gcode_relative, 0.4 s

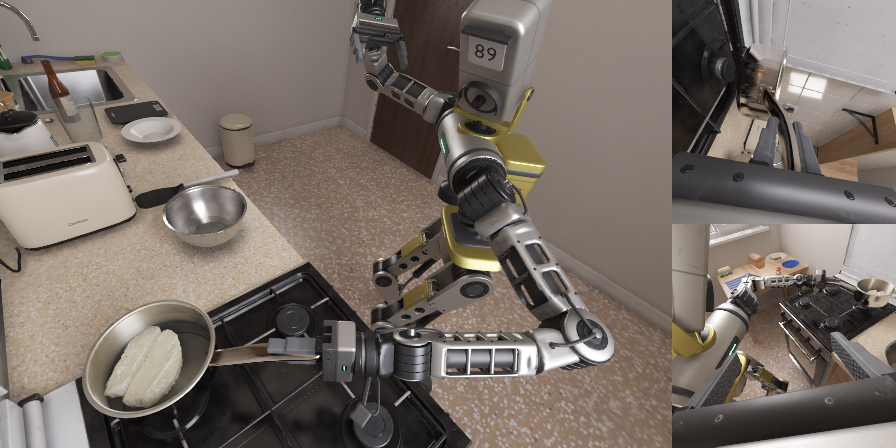R 311 -63 1300, -27 83 -48, 93 35 8, 110. L 419 572 1028, 99 9 -7, 7 2 100, 17. Camera 344 809 1521, 2 -75 -67, -99 -12 10

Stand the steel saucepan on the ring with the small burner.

T2 G91 G1 X1.3 Y10.9 Z-4.8 A0.2 B0.3 C0.7 S0.0
